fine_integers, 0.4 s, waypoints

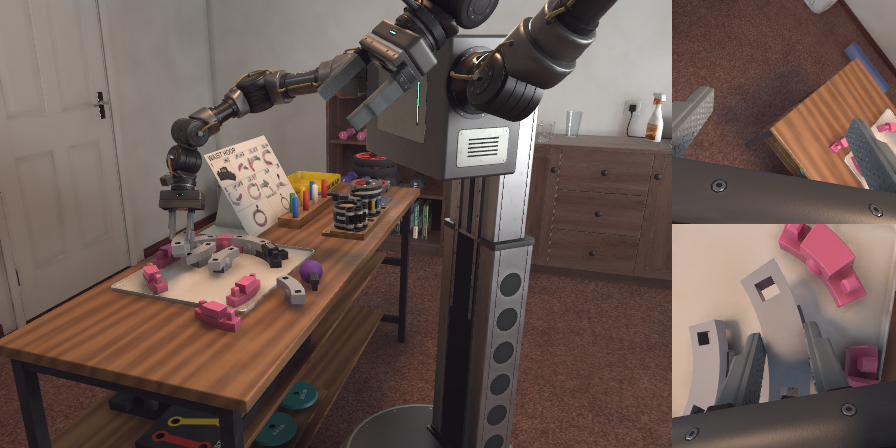R 575 -384 109, 17 43 -89, 93 -37 0, 33. L 419 376 522, 73 -16 -66, -3 -98 21, 110. Base. Camera 698 1062 597, -35 -88 -31, -93 37 0
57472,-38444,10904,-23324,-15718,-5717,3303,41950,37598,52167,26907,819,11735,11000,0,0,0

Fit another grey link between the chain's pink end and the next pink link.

63050,-40750,10647,-23248,-15807,-5700,27,41960,37635,52152,26905,820,11734,11000,24,-1,-4
